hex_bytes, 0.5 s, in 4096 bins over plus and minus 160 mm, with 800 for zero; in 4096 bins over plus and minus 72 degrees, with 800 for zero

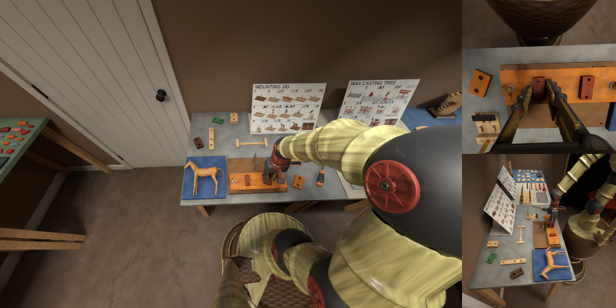R 195 734 303, 0 100 0, -100 0 -5, 33. Base. Head 0 58. Camera 802, 0 85 52, 100 0 0

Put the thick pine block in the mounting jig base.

7F27FC714800800800BDE800800800800800
